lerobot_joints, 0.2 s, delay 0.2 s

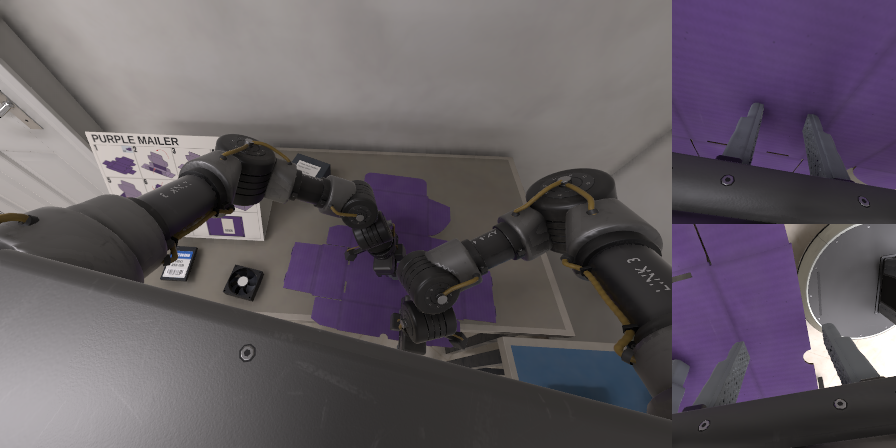R joints 69 5 -127 121 -68 -42 112, 271 -113 840, 8 1 -100, -99 -7 -8, 71. L joints 62 4 -107 80 -40 -18 70, 432 -78 818, 3 -42 -91, 100 7 0, 40. Torso joints 871. Base. Camera 115 16 1550, 49 12 -86, 24 -97 0
{"right_j1.pos": 68.8, "right_j2.pos": 5.2, "right_j3.pos": -127.4, "right_j4.pos": 121.3, "right_j5.pos": -68.1, "right_j6.pos": -42.3, "right_j7.pos": 112.0, "right_grip.pos": 65, "left_j1.pos": 61.8, "left_j2.pos": 4.1, "left_j3.pos": -107.1, "left_j4.pos": 80.0, "left_j5.pos": -40.3, "left_j6.pos": -17.7, "left_j7.pos": 69.8, "left_grip.pos": 36, "t1.pos": 871.0, "forward.pos": 0.0, "left.pos": 0.0, "turn_left.pos": 0.0}

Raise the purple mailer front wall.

{"right_j1.pos": 65.0, "right_j2.pos": 4.5, "right_j3.pos": -129.8, "right_j4.pos": 117.5, "right_j5.pos": -67.4, "right_j6.pos": -50.4, "right_j7.pos": 110.8, "right_grip.pos": 65, "left_j1.pos": 60.8, "left_j2.pos": 3.6, "left_j3.pos": -107.5, "left_j4.pos": 78.4, "left_j5.pos": -39.3, "left_j6.pos": -17.4, "left_j7.pos": 68.6, "left_grip.pos": 36, "t1.pos": 870.9, "forward.pos": 0.1, "left.pos": 0.0, "turn_left.pos": 0.0}
